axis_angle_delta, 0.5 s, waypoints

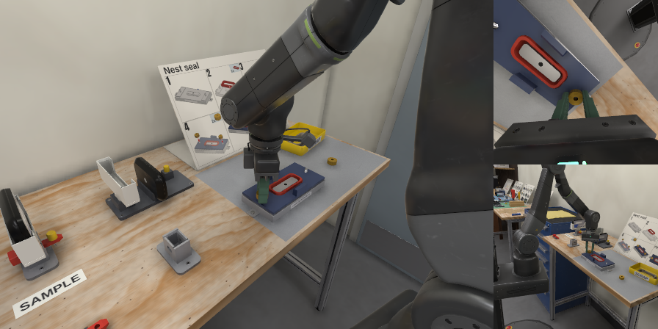R 461 34 45, 0 0 -100, -89 46 0, 25. Base. Camera 42 321 440, 73 -43 -53, -49 -87 2

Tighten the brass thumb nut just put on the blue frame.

position: -0.1 -0.1 -0.1; rotation: 0.00 0.01 -1.00 37.4; gripper: 0.0
base: 0.0 0.0 0.0
